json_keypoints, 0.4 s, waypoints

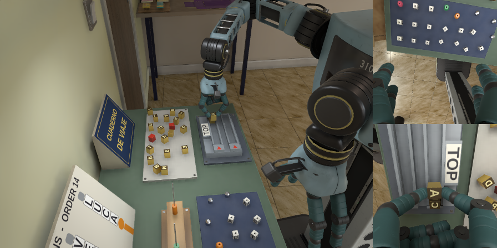R 368 -270 947, 0 0 -100, 99 -13 0, 15, tips 19 -16 131, 19 15 131, -19 -19 81, -19 12 105. L 360 241 1091, 0 0 -100, 0 -100 0, 112, tips 19 66 131, 19 -66 131, -19 -66 131, -19 66 131. Base. Camera 607 480 1504, -15 -77 -62, -98 21 -3
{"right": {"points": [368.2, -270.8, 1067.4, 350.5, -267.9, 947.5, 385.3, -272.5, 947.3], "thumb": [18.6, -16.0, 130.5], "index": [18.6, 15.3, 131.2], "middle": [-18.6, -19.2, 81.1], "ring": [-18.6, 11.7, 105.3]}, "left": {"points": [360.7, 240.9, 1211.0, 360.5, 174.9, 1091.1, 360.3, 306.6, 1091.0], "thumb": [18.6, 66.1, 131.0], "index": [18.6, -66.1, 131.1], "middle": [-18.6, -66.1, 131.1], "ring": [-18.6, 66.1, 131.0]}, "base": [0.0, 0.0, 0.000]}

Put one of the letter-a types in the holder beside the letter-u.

{"right": {"points": [368.5, -273.1, 1048.1, 357.8, -271.1, 928.2, 378.3, -274.0, 928.1], "thumb": [18.6, -10.8, 129.6], "index": [18.6, 8.0, 129.2], "middle": [-18.6, -21.6, 84.7], "ring": [-18.6, 19.7, 95.3]}, "left": {"points": [360.3, 241.0, 1211.1, 360.2, 175.1, 1091.1, 360.1, 306.8, 1091.1]}, "base": [0.0, -0.1, 0.000]}
